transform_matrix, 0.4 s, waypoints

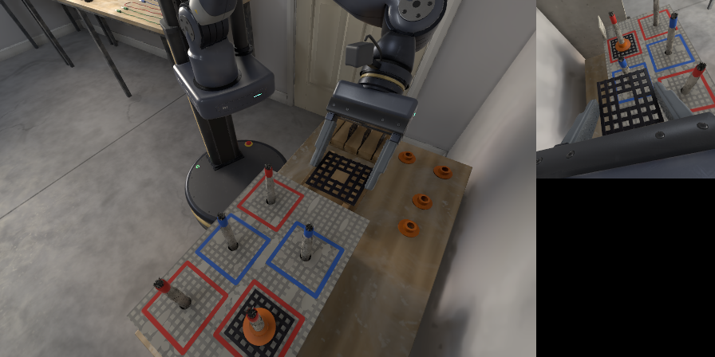R 685 -21 307, 33 -67 -67, -91 -42 -3, 78. Base. Camera 850 -227 609, -56 27 -79, 50 86 -6
matrix: 0.258 -0.909 0.327 0.685 -0.619 -0.416 -0.666 -0.021 0.742 -0.030 -0.670 0.307; gripper: 0.078
base: 0.000 0.000 0.000

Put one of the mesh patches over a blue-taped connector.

matrix: 0.248 -0.921 0.299 0.720 -0.614 -0.388 -0.687 -0.102 0.749 -0.013 -0.662 0.295; gripper: 0.072
